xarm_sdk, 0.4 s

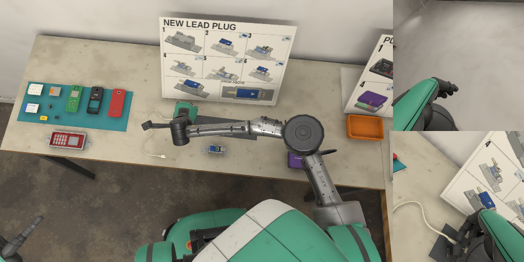R 531 103 20, 0 -1 -100, 97 -24 1, 0, tips 18 35 106, 19 55 108, 7 44 70, -10 40 62, -21 39 56. L 263 548 248, 88 -48 6, -43 -83 -35, 96, tips 15 12 123, 21 -106 124, 4 -106 125, -13 -107 122, -28 -104 102. Camera 166 113 1012, 30 -5 -95, -14 -99 1
right.set_servo_cartesian([531.0, 103.1, 19.6, 179.7, 0.4, 76.0])
right.set_gripper_position(0)
right.move_thumb(17.8, 35.1, 106.0)
right.move_index(19.1, 54.6, 108.0)
right.move_middle(6.5, 43.7, 69.8)
right.move_ring(-9.9, 40.4, 61.7)
right.move_little(-20.8, 39.3, 55.6)
left.set_servo_cartesian([263.2, 547.8, 247.7, -80.1, -69.2, -127.8])
left.set_gripper_position(850)
left.move_thumb(15.0, 12.0, 123.1)
left.move_index(21.1, -105.6, 124.2)
left.move_middle(4.0, -106.2, 125.3)
left.move_ring(-12.6, -106.9, 121.5)
left.move_little(-28.1, -104.4, 102.2)

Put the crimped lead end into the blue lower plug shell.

right.set_servo_cartesian([531.3, 103.1, 24.8, 179.7, 0.4, 76.0])
right.move_thumb(18.3, 39.0, 104.1)
right.move_index(20.0, 51.5, 105.8)
right.move_middle(6.6, 43.7, 64.6)
right.move_ring(-9.8, 41.4, 57.8)
right.move_little(-20.7, 40.6, 53.1)
